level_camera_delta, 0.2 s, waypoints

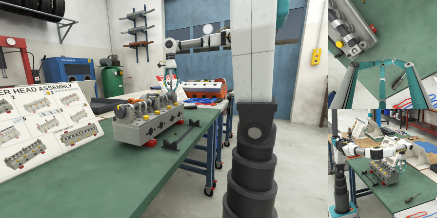R 47 132 1059, 1 100 -1, 9 1 100, 5, tips 0 -8 199, 9 5 199, -8 5 199. Base. Camera 1083, -1 23 97, 100 4 0

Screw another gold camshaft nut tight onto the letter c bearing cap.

R505481473500452500495t500509497i489494496m511494496 B500500500
